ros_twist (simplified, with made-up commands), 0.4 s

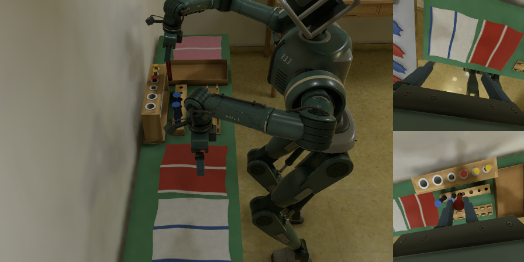R 538 -162 298, 21 1 -98, 2 -100 -1, 23. L 394 367 301, 0 0 -100, 0 -100 0, 110. Base. Camera 346 1184 1195, 5 -72 -69, -100 -3 -4

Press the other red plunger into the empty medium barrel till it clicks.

right_twist: {linear: {x: 0.132, y: 0.040, z: 0.004}, angular: {x: 0.00, y: 0.00, z: 0.00}}
right_gripper: {position: 0.015}
left_twist: {linear: {x: 0.000, y: 0.000, z: 0.000}, angular: {x: 0.00, y: 0.00, z: 0.00}}
left_gripper: {position: 0.110}
cmd_vel: {linear: {x: 0.000, y: 0.000}, angular: {z: 0.000}}
